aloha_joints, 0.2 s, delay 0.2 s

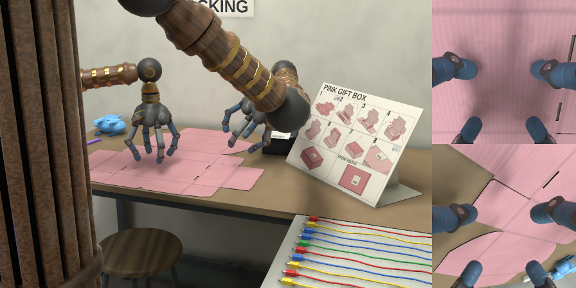R joints 48 47 -70 77 73 -81 -65, 759 -210 85, 7 54 -84, 11 83 54, 89, tips 0 -55 179, 54 0 179, 0 54 179, -54 0 179. L joints 34 49 -88 98 49 -96 16, 618 48 48, 0 0 -100, -71 70 0, 90, tips 0 55 179, 54 0 179, 0 -54 179, -54 0 179. Torso joints 431. Base. Camera -822 -729 626, 89 34 -32, 35 -94 -1
[0.589, 0.853, -1.540, 1.702, 0.855, -1.677, 0.282, 0.46, 0.000, 0.055, 0.179, 0.054, 0.000, 0.179, 0.000, -0.054, 0.179, -0.054, 0.000, 0.179, 0.840, 0.821, -1.214, 1.352, 1.275, -1.419, -1.128, 0.46, 0.000, -0.055, 0.179, 0.054, 0.000, 0.179, 0.000, 0.054, 0.179, -0.054, 0.000, 0.179, 0.431, 0.000, 0.000, 0.000]

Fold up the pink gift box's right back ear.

[0.590, 0.825, -1.562, 1.658, 0.823, -1.633, 0.260, 0.46, 0.000, 0.055, 0.179, 0.055, 0.000, 0.179, 0.000, -0.055, 0.179, -0.055, 0.000, 0.179, 0.833, 0.817, -1.213, 1.341, 1.270, -1.409, -1.134, 0.46, 0.000, -0.055, 0.179, 0.055, 0.000, 0.179, 0.000, 0.055, 0.179, -0.055, 0.000, 0.179, 0.431, 0.000, 0.000, 0.000]
